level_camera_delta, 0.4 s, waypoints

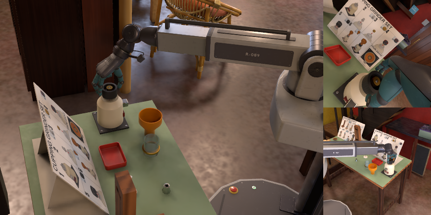R -143 964 1247, 1 100 0, -85 0 -53, 71, tips 15 4 122, 24 90 122, 6 91 123, -8 30 74, -18 32 66. Camera 1132, 4 64 77, 100 -6 0

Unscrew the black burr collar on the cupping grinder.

R500500501500598501500t500500500i500500500m500500500r500501504l500501504
